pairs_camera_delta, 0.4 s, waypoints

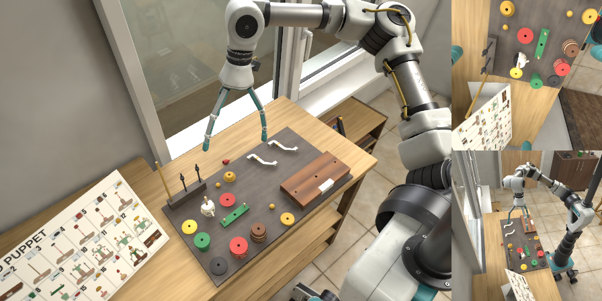R 9 -51 832, -10 78 62, 37 61 -70, 175, tips 0 -96 200, 83 48 200, -83 48 200. Base. Camera 950, -7 -64 -76

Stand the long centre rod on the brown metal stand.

position x=-6 y=-7 z=+35 rotation rx=+10.5 ry=+13.5 rz=-1.1 middle middle_x=+0 middle_y=+0 middle_z=+0 | base forward=+0 left=+0 turn_left=+0.0
